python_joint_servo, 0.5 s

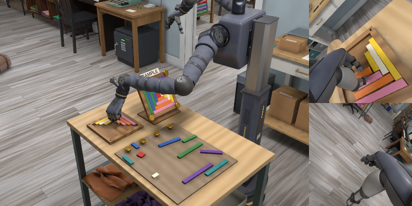R joints 111 11 -85 111 -104 97 -81, 438 54 341, 0 0 -100, 100 0 0, 96, tips 15 -12 123, 21 106 124, 4 106 125, -13 107 122, -28 104 102. L joints -30 65 27 90 44 -77 75, 340 668 36, -3 -20 -98, -13 -97 20, 5, tips 15 -32 124, 16 -61 125, 6 -44 66, -10 -41 59, -22 -40 54. Torso joints 727. Base. Camera -774 1639 992, 57 -65 -51, -76 -65 -2
right.servo_j([1.941, 0.194, -1.491, 1.943, -1.815, 1.691, -1.418])
right.gripper.move(0.096)
right.move_thumb(0.015, -0.012, 0.123)
right.move_index(0.021, 0.106, 0.124)
right.move_middle(0.004, 0.106, 0.125)
right.move_ring(-0.013, 0.107, 0.122)
right.move_little(-0.028, 0.104, 0.102)
left.servo_j([-0.527, 1.130, 0.477, 1.567, 0.763, -1.349, 1.301])
left.gripper.move(0.005)
left.move_thumb(0.015, -0.032, 0.124)
left.move_index(0.016, -0.061, 0.125)
left.move_middle(0.006, -0.044, 0.066)
left.move_ring(-0.010, -0.041, 0.059)
left.move_little(-0.022, -0.040, 0.054)
torso.move(0.727)
base.move(0.000, 0.000, 0.000)

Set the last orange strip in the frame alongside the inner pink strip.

left.servo_j([-0.513, 1.130, 0.457, 1.551, 0.760, -1.340, 1.307])
left.gripper.move(0.004)
left.move_thumb(0.014, -0.032, 0.124)
left.move_index(0.016, -0.060, 0.125)
left.move_ring(-0.011, -0.042, 0.059)
left.move_little(-0.021, -0.040, 0.053)
